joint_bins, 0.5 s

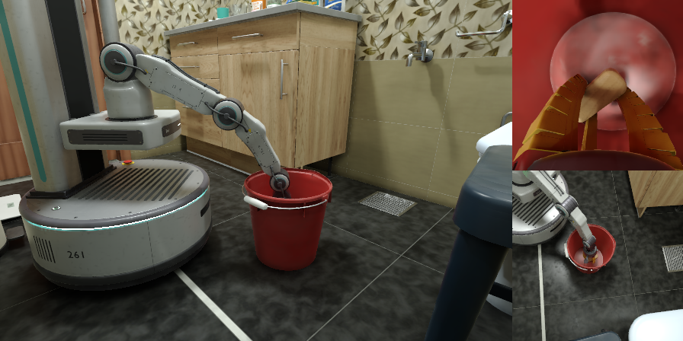R joints 0 110 41 21 -125, 558 2 22, 14 0 -99, -81 -58 -12, 50. Torso joints 30. Camera 503 -894 601, -6 94 -32, 100 6 -1

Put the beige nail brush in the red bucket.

128 138 109 138 128 101 128
